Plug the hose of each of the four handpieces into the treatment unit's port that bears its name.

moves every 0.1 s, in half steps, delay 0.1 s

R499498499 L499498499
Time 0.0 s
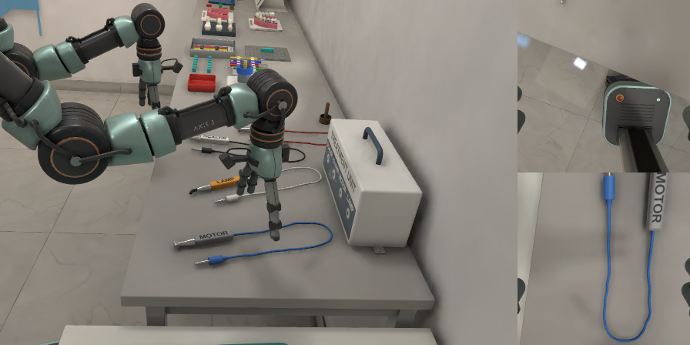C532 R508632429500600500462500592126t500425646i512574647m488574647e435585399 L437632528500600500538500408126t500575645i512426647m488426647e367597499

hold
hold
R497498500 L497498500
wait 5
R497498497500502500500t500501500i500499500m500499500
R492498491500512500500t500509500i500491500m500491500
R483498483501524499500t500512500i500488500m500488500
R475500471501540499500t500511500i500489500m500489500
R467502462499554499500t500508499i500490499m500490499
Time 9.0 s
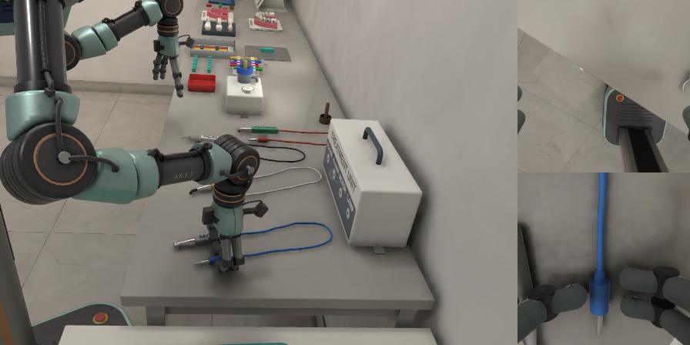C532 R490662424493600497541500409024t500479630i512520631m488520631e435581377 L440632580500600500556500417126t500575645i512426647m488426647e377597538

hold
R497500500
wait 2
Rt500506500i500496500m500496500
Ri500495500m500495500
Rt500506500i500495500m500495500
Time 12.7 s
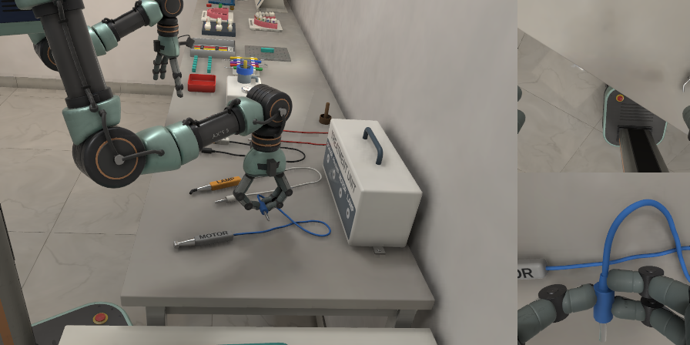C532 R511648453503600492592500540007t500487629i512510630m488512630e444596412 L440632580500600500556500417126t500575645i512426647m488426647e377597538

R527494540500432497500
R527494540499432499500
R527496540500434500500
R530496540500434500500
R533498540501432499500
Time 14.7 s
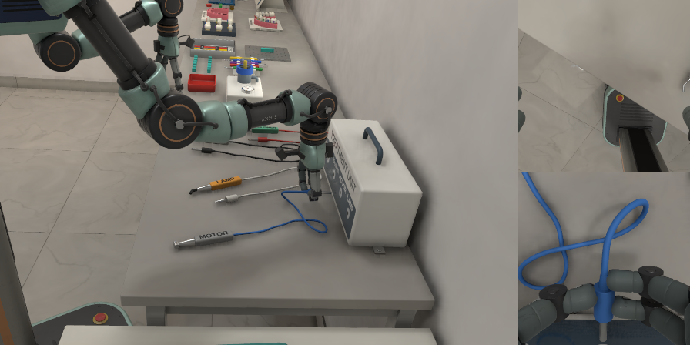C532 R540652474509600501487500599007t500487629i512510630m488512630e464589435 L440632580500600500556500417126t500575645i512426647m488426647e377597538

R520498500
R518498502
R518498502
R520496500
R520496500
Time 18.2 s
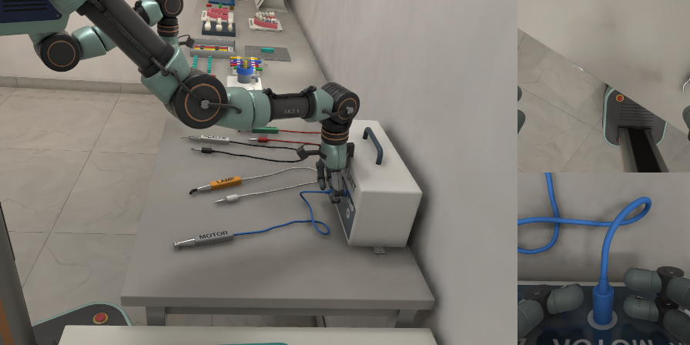C532 R551651475509600501487500599028t500476629i512522631m488522631e474581440 L440632580500600500556500417126t500575645i512426647m488426647e377597538

R458452496500512500500
R438448496500524500500
R425462497500544500500
R422480499500560500500
R435496501499568501500
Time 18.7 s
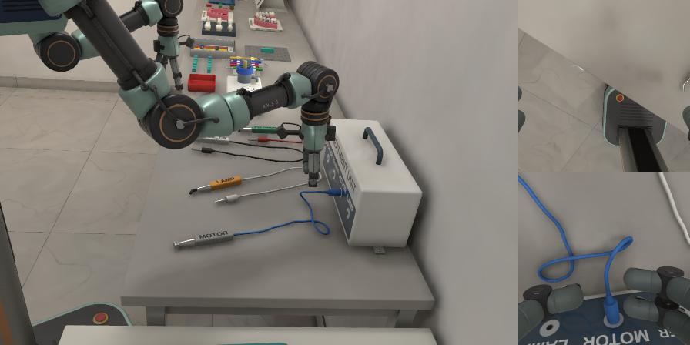C532 R536640474510600499513500599028t500477629i512522631m488522631e464589435 L440632580500600500556500417126t500575645i512426647m488426647e377597538

R453506503500568503500
R463508505501568501500
R465508503500568500500
R462508503500568500500
R462508503501568501500
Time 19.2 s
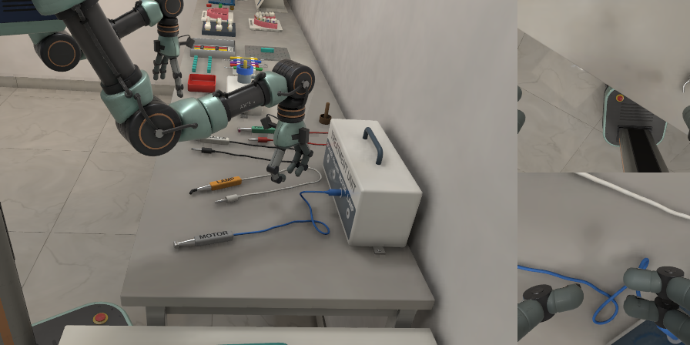C532 R524642475507600494570500571028t500477629i512522631m488522631e454594436 L440632580500600500556500417126t500575645i512426647m488426647e377597538

R462506503501568501500
R462506503500568500500
R463508505500568500500
R463508502501570499500
R463506502501568499500
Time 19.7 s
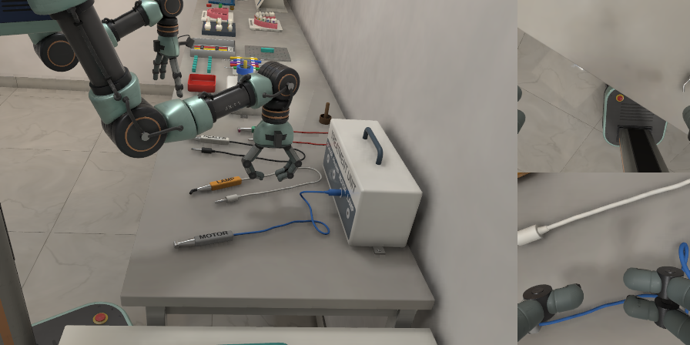C532 R514645476501600492599500514028t500477629i512522631m488522631e448596438 L440632580500600500556500417126t500575645i512426647m488426647e377597538

R462506503501568501500
R462508503501568501500
R463508502500568500500
R463508502501570499500
R463510502501568499500
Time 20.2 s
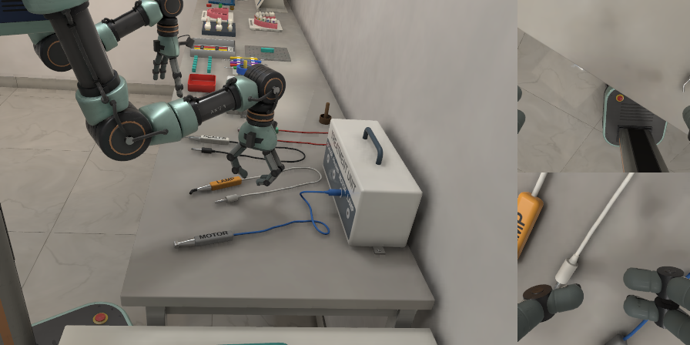C532 R504647477497600493587500451028t500477629i512522631m488522631e441598437 L440632580500600500556500417126t500575645i512426647m488426647e377597538

R465518503500562500500
R470524503500554500500
R476524501500542500500
R484520501500528500500
R492512500500516500500
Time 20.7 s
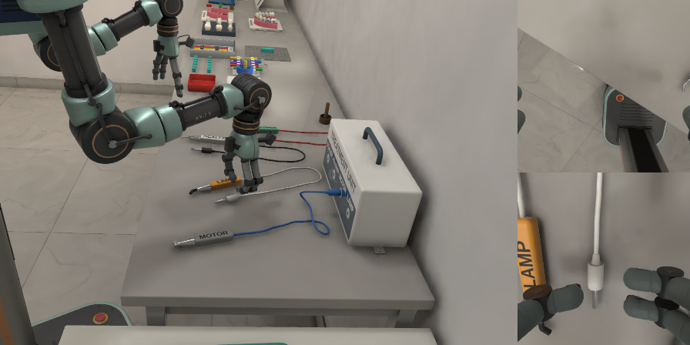C532 R496653478494600496553499415028t500477629i512522631m488522631e434599437 L440632580500600500556500417126t500575645i512426647m488426647e377597538

hold
hold
hold
R497508500501496499500t500502499i500498499m500498499
R496518501501492499500t500508496i500493497m500493497
R496524501501492501500t500503499i500497499m500497499
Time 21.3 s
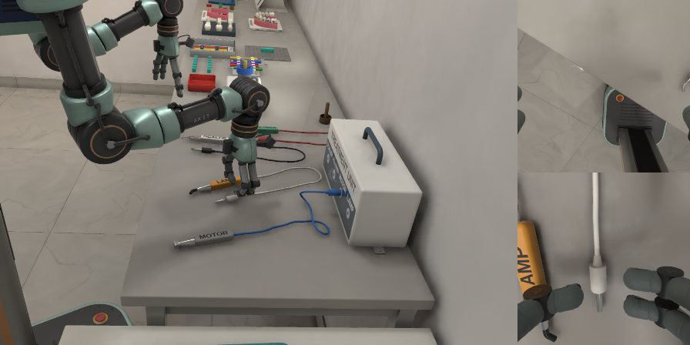C532 R496655479495600496550500413028t500477629i512522630m488522630e433599436 L440632580500600500556500417126t500575645i512426647m488426647e377597538

R499524501t500509496i500493497m500493497
R499522501500498500500t500497502i500502502m500502502
R500522500
R499516499t500495503
R499510499
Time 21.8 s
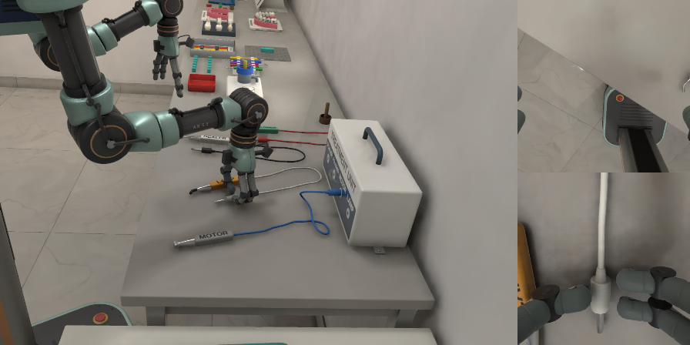C532 R496662479494600496554500416020t500481628i512518630m488518630e433599437 L440632580500600500556500417126t500575645i512426647m488426647e377597538

hold
R499500499
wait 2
Rt500505500i500496500m500496500
Rt500506500i500495500m500495500
Ri500495500m500495500
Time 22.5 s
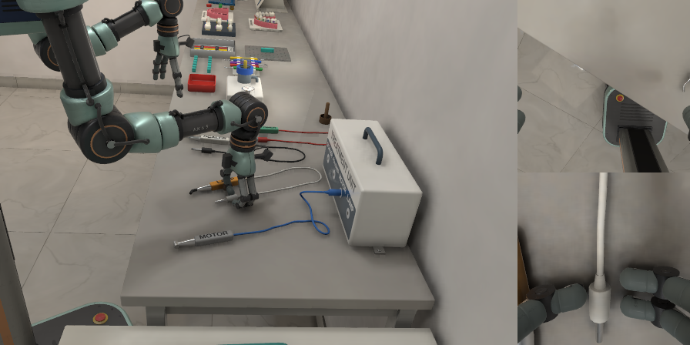C532 R496663479494600496553500415022t500480629i512519631m488519631e433599437 L440632580500600500556500417126t500575645i512426647m488426647e377597538

Rt500504500i500495500m500495500
Ri500495500m500495500
Rt500499500i500495500m500495500
Rt500497500i500495500m500501500
Rt500502499i500498499m500498499
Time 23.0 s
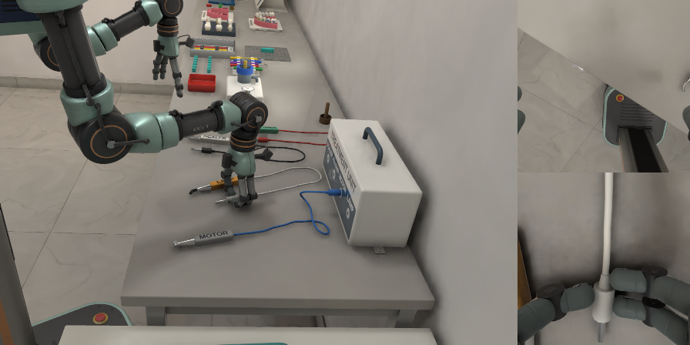C532 R496663479494600496553500415011t500485630i512512631m488513631e433599437 L440632580500600500556500417126t500575645i512426647m488426647e377597538

Rt500510495i500495497m500494497
Rt500516491i500492494m500488494
Rt500516490i500488493m500486493
Ri500488493
hold
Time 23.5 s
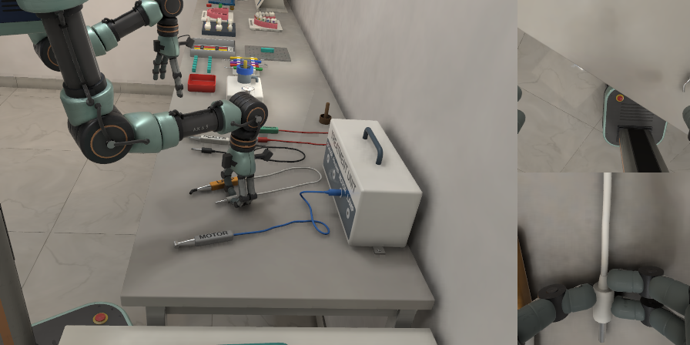C532 R496663479494600496553500415007t500486629i512510630m488512630e433599437 L440632580500600500556500417126t500575645i512426647m488426647e377597538

Rt500515490i500488493
Rm500486492
hold
R499488499500498500500
R500474497500494500500
R504454496501488499500
R509442492500480500500
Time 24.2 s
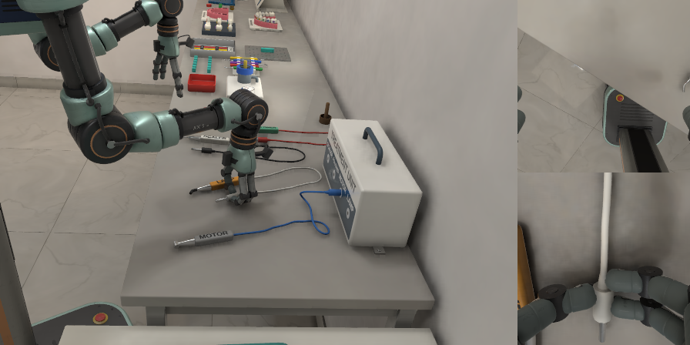C532 R496661479494600496555500417007t500486629i512509630m488512631e433599437 L440632580500600500556500417126t500575645i512426647m488426647e377597538

R514446486500464500500
R523458481500448500500
R526476478499440499500
R527490477500438500500
R527496477500436500500
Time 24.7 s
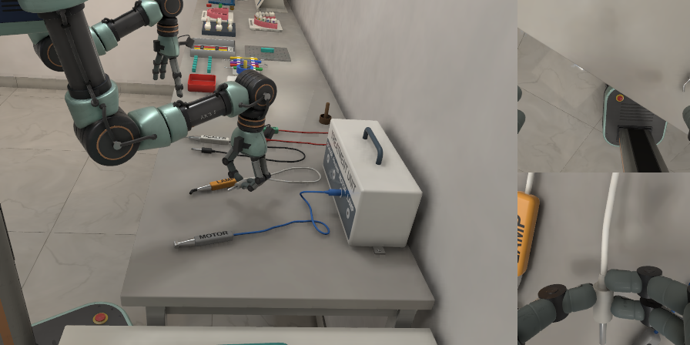C532 R501649475496600495582500443007t500486629i512509630m488512631e437599434 L440632580500600500556500417126t500575645i512426647m488426647e377597538

R527496477500436500500
R526496478499438499500
R526496478499438499500
R526496478500438500500
R527494477500438500500
